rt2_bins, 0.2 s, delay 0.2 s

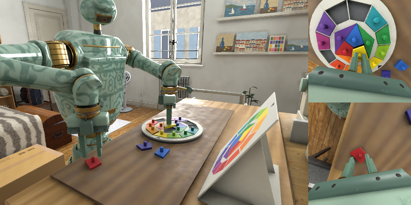R 381 -362 850, 0 0 -100, 82 57 0, 32. L 497 -36 860, 0 -1 -100, 40 -91 0, 11. Base. Camera 782 -724 1143, -44 86 -26, 89 46 -1

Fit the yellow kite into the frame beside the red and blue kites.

0 129 128 125 128 128 128 181 128 128 123 128 128 128 255 128 128 128
